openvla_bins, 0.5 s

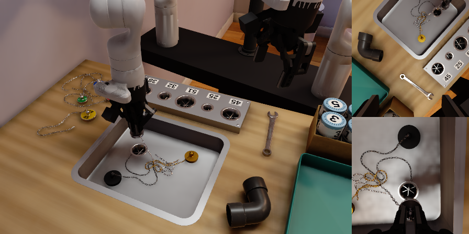R -106 19 777, 2 73 68, -88 -31 36, 11. L 189 -96 587, -10 73 67, -30 -67 68, 85. Camera 632, -2 -73 -68

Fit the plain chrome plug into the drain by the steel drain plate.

131 53 147 128 123 122 1 128 128 128 128 128 128 255
